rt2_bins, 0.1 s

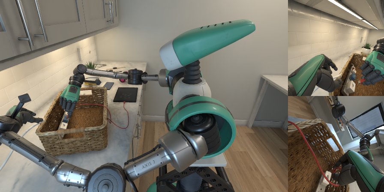R 587 -7 1054, 32 24 -92, -29 95 14, 2, tips 10 33 124, 17 56 126, 6 45 63, -10 43 56, -22 42 51. L 658 107 1112, -14 -73 -67, -88 41 -26, 17, tips 15 -25 124, 15 -69 125, 7 -44 74, -10 -40 66, -21 -39 59. Base. Camera 182 604 1494, 7 -88 -47, -100 -8 1

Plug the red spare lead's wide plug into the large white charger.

0 132 129 121 128 128 128 255 128 128 128 128 128 128 128 128 128 128 128 128 128 128 128 128 129 128 128 128 128 211 128 128 128 128 128 128 128 128 128 128 128 128 128 128 128 128 128 128
